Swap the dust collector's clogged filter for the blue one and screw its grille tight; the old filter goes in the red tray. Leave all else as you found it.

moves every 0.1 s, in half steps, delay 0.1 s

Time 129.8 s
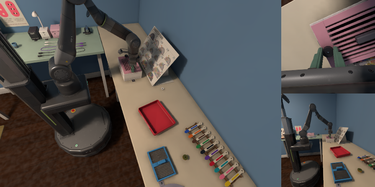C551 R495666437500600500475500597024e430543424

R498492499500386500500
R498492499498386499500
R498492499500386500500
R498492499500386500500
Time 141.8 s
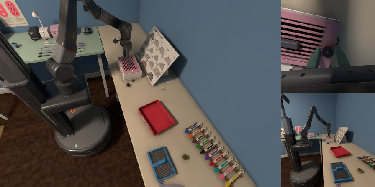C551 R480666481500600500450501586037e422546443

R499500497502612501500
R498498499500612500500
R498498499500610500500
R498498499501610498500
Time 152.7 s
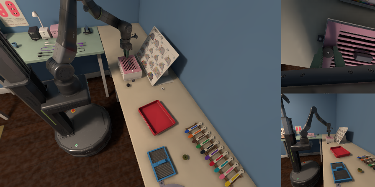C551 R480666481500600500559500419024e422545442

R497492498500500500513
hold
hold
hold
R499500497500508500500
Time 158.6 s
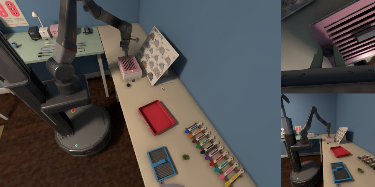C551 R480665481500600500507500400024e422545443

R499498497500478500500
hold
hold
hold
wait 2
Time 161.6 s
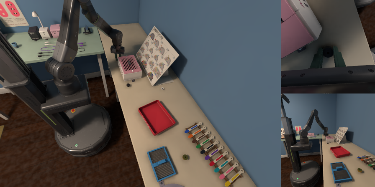C551 R461686492500600500400500509030e420552457

hold
hold
hold
R501482498500506500500
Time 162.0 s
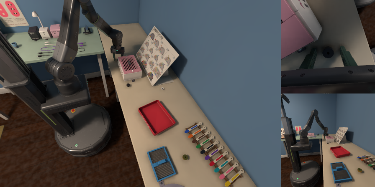C551 R461687492500600500400500509057e420552457

R501454498500514500500
R501424494501528498500
R506406485500544500500
R517402473500552500500
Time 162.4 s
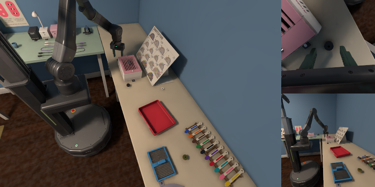C551 R462672491500600500405500530057e415545448

R532410459500556500500
R547432441500556500500
R557460427500556500500
R564484419499556502500
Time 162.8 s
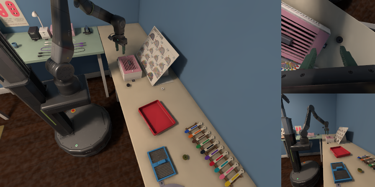C551 R472657479500600501426500567057e414540436

R566500415498556499500
R563516421498554499500
R554532429500550500500
R539540451500536500500
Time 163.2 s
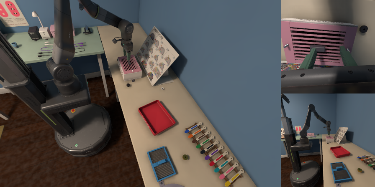C551 R484659463500600500456500590057e419540432

R515540477498516499500
R501528494
R498512499
hold
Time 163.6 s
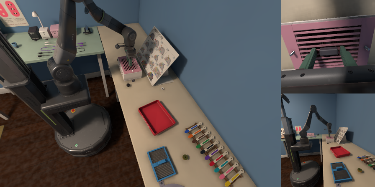C551 R488666459500600500466500594057e426543433

hold
hold
hold
R497498501
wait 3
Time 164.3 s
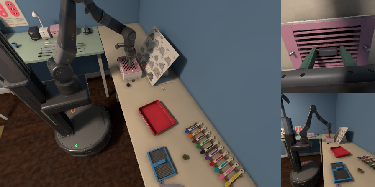C551 R487666459500600500466500594057e426543433

R498498499500500500460
R498498499500500500460
R498500499500500500460
hold
R498498499501500498460
R498498499501500498490
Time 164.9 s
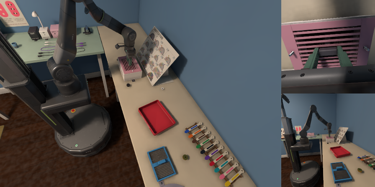C551 R487666459500600500466500594043e426544433

R498488499500500500490
R498470499500500500490
R493456512
R483452534
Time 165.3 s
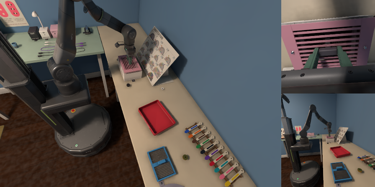C551 R487661459500600499467501594043e423542432

R472464567
R464484585
R460498595
R459502597
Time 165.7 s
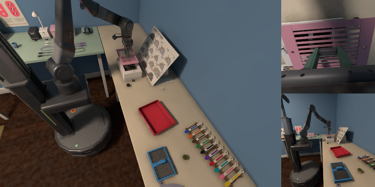C551 R480657477500600499466501594043e418542437

R459502597
R458504596
R458504596
R458508596
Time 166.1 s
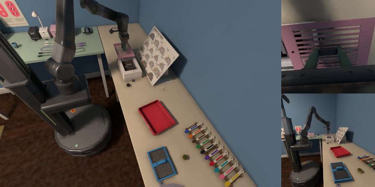C551 R471658499500600499466501594043e416546448

R459516594
R461526590
R465542583
R469560572
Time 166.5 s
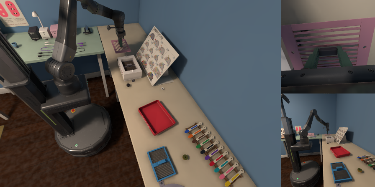C551 R463665520500600499466501594043e415553461

R477572553
R486578533
R492570514
R497548501
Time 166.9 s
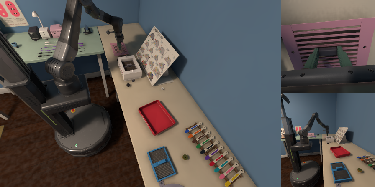C551 R459682529500600499466501594043e417563473

R499524497
R499506497
hold
hold
R499500497500500500512
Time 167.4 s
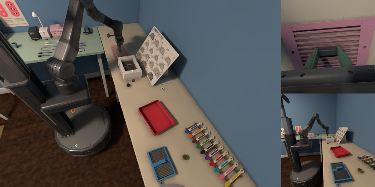C551 R459685529500600500466500594043e417564474

hold
hold
hold
R499482497
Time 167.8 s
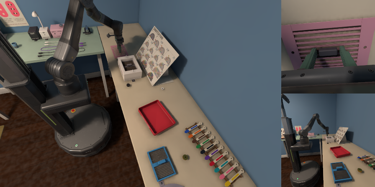C551 R459686529500600500466500594055e417565474

R500456496
R504432484
R512420466
R522426444
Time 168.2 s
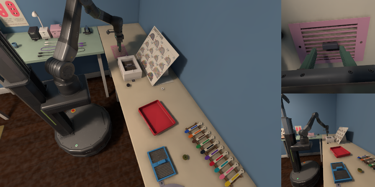C551 R461673525500600500466500594055e416557467

R529442424
R535458414
R536472408
R537482406
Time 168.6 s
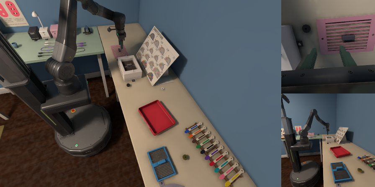C551 R468663507500600500466500594055e416549454

R538488404
R538488404
R538488404
R538488404
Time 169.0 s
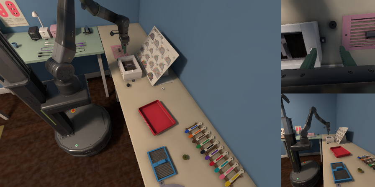C551 R476660486500600500466500594055e419544442

R538490404
R538494404
R538500404
R531520424
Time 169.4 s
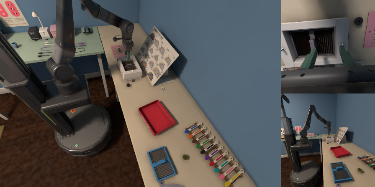C551 R485660465500600500466500594055e421542433

R517552454
R505564482
R500552496
R499530497
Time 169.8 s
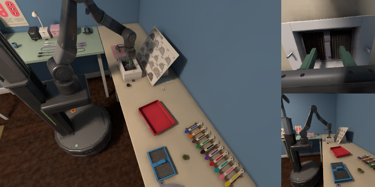C551 R487671459500600500466500594055e429545435

hold
R498500499
hold
hold
R498498499500500500460
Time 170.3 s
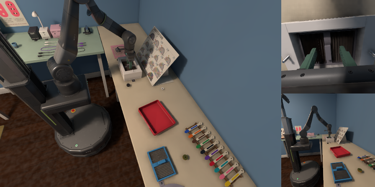C551 R488673459500600500466500594055e429546436

R498498499500500500460
R498498499500500500460
hold
R498500499501500498460
R498500499501500498475
hold
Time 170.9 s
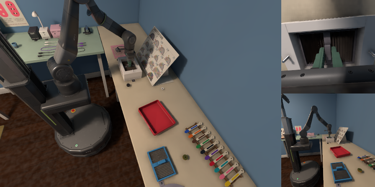C551 R487673459500600500466500594015e429546436

hold
hold
hold
R499486497
R499464497
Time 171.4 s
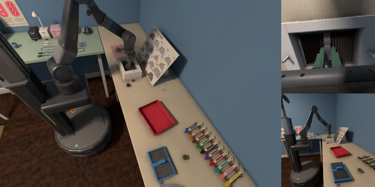C551 R487673459500600500466500594013e429546436

R498442499
R498428499
R505428482
R519440451499498502500
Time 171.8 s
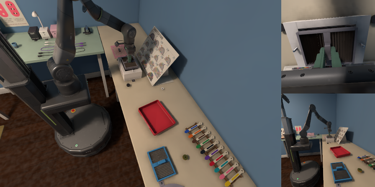C551 R488660459501600500466500594013e423542431

R531460424501496503500
R538486409500496500500
R541502402498496499500
R542506400498496499500
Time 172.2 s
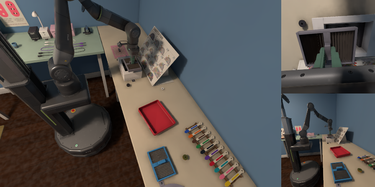C551 R496653439500600500463500593013e424540421

R541506402500496500500
R540506401500494500500
R540506401
R541506402498496499500
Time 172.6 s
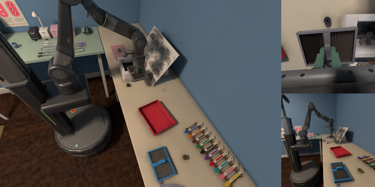C551 R506655416500600501460499592013e431542414

R541506402498496499500
R541506402498496499500
R540506401498494499500
R539506402
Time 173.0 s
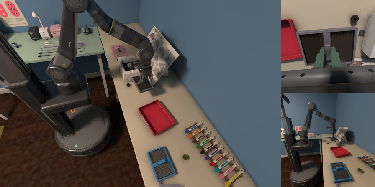C551 R514656397500600500457500590013e437544408

R539506402500496500500
R541506403500494500500
R541506402
R541506403499496497500
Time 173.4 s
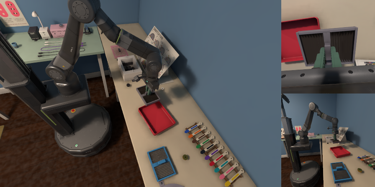C551 R524658372499600501454499589013e449552396

R539508402499496497500
R538514404498496499500
R533524420498496499500
R523534447500496500500
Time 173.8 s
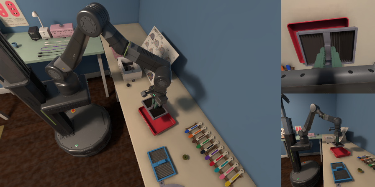C551 R533662351500600500451500587013e458561386

R511528472
R501512489
hold
hold
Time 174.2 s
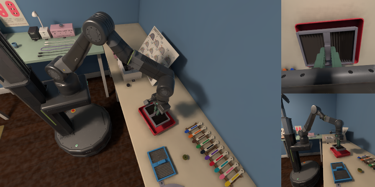C551 R535666347500600500450499586013e461564383

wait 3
R498496503
hold
R498498503
hold
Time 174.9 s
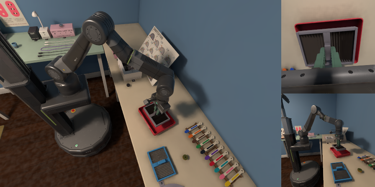C551 R535666348500600500450499586013e461564383

hold
R508514511
R516534520
R514552517
R505556507
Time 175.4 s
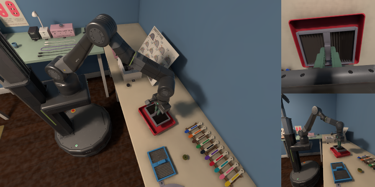C551 R538674351499600500450499586013e465568384

R499546502
R497528501
R496512500
hold
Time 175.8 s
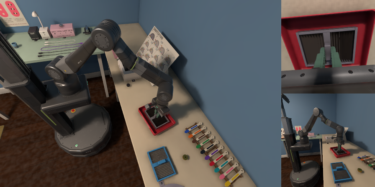C551 R538681351500600500450500586013e467571384

R497500501
hold
R497500501500500500523
hold
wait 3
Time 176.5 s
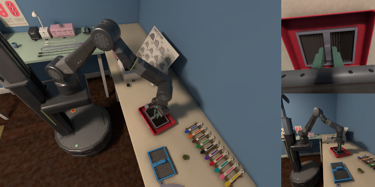C551 R537681351500600500450500587036e467571384

hold
R499492502
R499468502
R497444501
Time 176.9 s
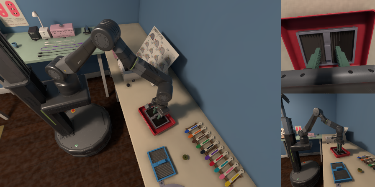C551 R538678351500600500450500586036e466570384

R497434501
R497442501
R497466501
hold
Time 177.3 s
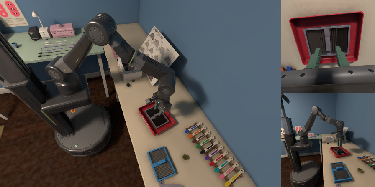C551 R537667351500600500450500586036e462565385

hold
R497498501
B500499500
B500493500
B499481500
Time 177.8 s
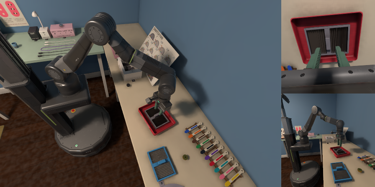C551 R538667351500600500450500586036e463565384

B498466500
B498454500
B498446500
B497442500
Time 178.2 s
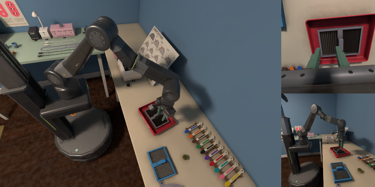C551 R543667335500600500450500586036e469565366

B497441500
B497442500
B498448500
B498457501
